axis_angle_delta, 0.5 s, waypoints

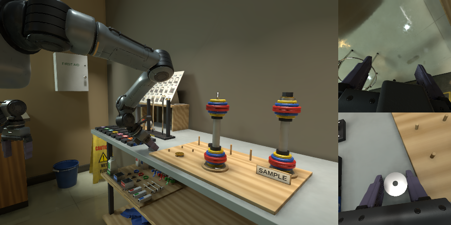R 514 -387 21, 47 -52 -71, -74 -67 0, 47. L 278 160 22, 0 0 -100, 0 -100 0, 94. Base. Camera -391 -611 309, 98 15 -12, 16 -99 1

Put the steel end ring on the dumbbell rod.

right position: -5.6 -8.4 16.1; rotation: 0.01 -0.14 0.99 2.6; gripper: 3.8
base: 0.0 0.0 0.0
